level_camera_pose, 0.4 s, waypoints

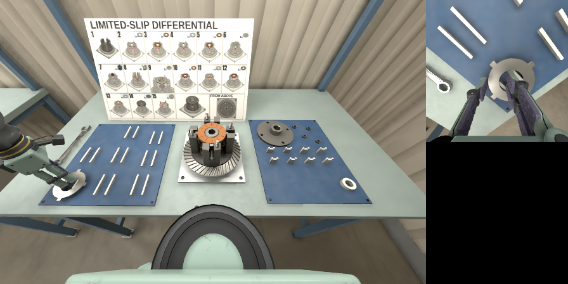R -493 432 215, 0 100 0, 70 0 -71, 35. Base. Head 0 50. Camera 459, 0 77 64, 100 0 0
R377608304500600500570500429035 B500500500 E500500

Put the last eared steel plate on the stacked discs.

R377607304500600500570500429029
